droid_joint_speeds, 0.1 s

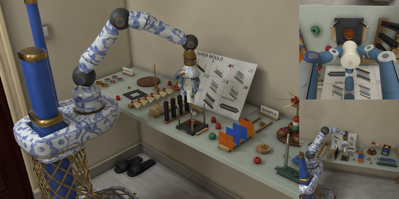R joints 50 33 11 88 -6 60 -99, 432 -342 192, -1 1 -100, 48 88 1, 30, tips 0 -22 146, 22 12 146, -19 12 146. Torso joints 532. Base. Camera -662 -1449 891, 55 72 -42, 77 -63 -8

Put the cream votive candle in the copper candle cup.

[0.00, 0.05, -0.01, 0.03, -0.01, -0.08, 0.01, 0.89, 0.000, 0.000, 0.000, 0.000, 0.000, 0.000, 0.000, 0.000, 0.000, -0.001, 0.000, 0.000, 0.00]
